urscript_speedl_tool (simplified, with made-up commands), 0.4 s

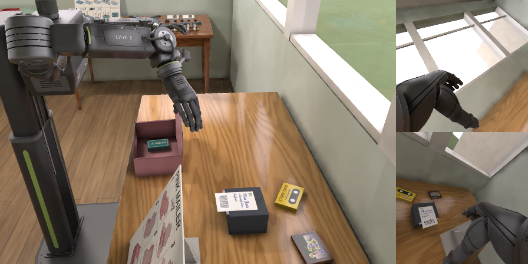R -32 455 795, 0 100 0, 60 0 -80, 81, tips 12 -13 102, 18 89 104, 3 92 104, -11 92 101, -24 91 84. L -94 505 1634, 65 63 -43, -60 77 23, 73, tips 12 3 105, 18 -82 105, 3 -82 105, -10 -82 102, -23 -82 89. Base. Camera 1567, 0 53 85, 100 1 0

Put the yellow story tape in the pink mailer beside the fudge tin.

right: speedl(in_tool([0.003, 0.004, 0.003, 0.00, 0.00, 0.00]), a=5)
right: rq_move(0)
right: set_thumb([0.000, 0.000, 0.000])
right: set_index([0.000, 0.000, 0.000])
right: set_middle([0.000, 0.000, 0.000])
right: set_ring([0.000, 0.000, 0.000])
right: set_little([0.000, 0.000, 0.000])
left: speedl(in_tool([-0.002, -0.002, 0.005, 0.00, 0.00, 0.00]), a=5)
left: rq_move(24)
left: set_thumb([0.000, 0.000, 0.000])
left: set_index([0.000, 0.000, 0.000])
left: set_middle([0.000, 0.000, 0.000])
left: set_ring([0.000, 0.000, 0.000])
left: set_little([0.000, 0.000, 0.000])
set_base([0.112, -0.027, 0.458])
